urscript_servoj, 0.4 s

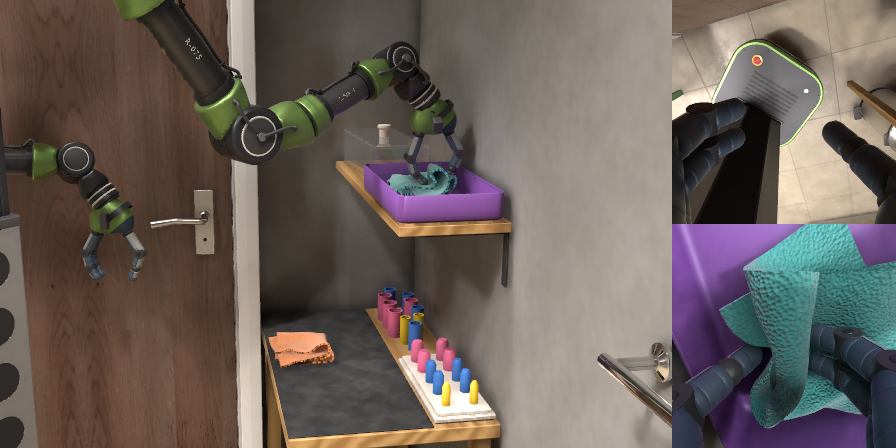R joints 18 28 86 -20 -75 -153, 652 -447 1155, 4 -5 -100, -68 73 -6, 32, tips 0 -25 146, 12 24 146, -12 24 146. L joints -34 -32 117 23 -52 142, 258 60 955, 0 0 -100, 45 -89 0, 56, tips 0 37 145, 12 -36 147, -12 -36 146. Torso joints 838. Base. Camera -812 -1319 1480, 77 59 -24, 61 -79 0
servoj([0.3101, 0.4940, 1.5012, -0.3550, -1.3172, -2.6646]) # right
rq_move(191) # right
set_thumb([0.000, -0.025, 0.146]) # right
set_index([0.012, 0.024, 0.146]) # right
set_middle([-0.012, 0.024, 0.146]) # right
servoj([-0.5953, -0.5527, 2.0489, 0.4058, -0.9023, 2.4773]) # left
rq_move(143) # left
set_thumb([0.000, 0.037, 0.145]) # left
set_index([0.012, -0.036, 0.147]) # left
set_middle([-0.012, -0.036, 0.146]) # left
set_torso([0.838])
set_base([0.000, 0.000, 0.0000])

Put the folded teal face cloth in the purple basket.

servoj([0.3053, 0.4817, 1.5167, -0.3634, -1.3138, -2.6611]) # right
rq_move(161) # right
set_thumb([0.000, -0.029, 0.145]) # right
set_index([0.012, 0.035, 0.147]) # right
set_middle([-0.012, 0.035, 0.146]) # right
servoj([-0.5947, -0.5522, 2.0488, 0.4060, -0.9032, 2.4771]) # left
